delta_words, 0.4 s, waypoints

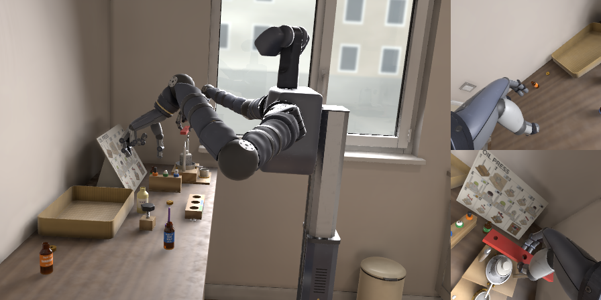R -180 415 2290, -1 100 -1, -100 0 5, 24, tips 15 27 124, 23 66 125, 6 66 125, -10 42 56, -22 41 51. L -216 306 1261, 0 100 0, 100 0 -4, 73, tips 15 -3 125, 24 -91 126, 7 -91 125, -10 -40 66, -22 -39 60. Base. Camera 682, 1 22 98, 100 -6 0

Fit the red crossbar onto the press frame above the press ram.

R right 5 down 20 away 5 ccw 2 close 15t503524492i498487496m500489496r500500500l501500500 L near 1 open 1t500501500i500500500m500500500r500500500l500500500 B500500500
